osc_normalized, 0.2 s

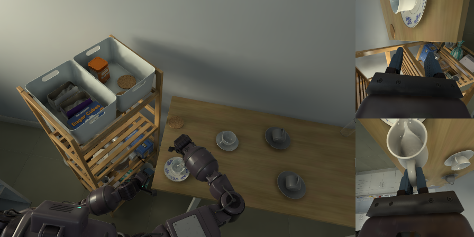R 571 -397 216, 2 -44 -90, 100 6 0, 12. L 476 -174 123, 75 -39 -53, -47 26 -85, 50. Camera 0 -292 1402, 56 1 -83, 16 -98 9

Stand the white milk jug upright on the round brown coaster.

[0.002, -0.070, -0.026, 0.205, 0.009, -0.001, 0.99, 0.000, 0.000, 0.000, 0.000, 0.000, 0.000, -0.07]
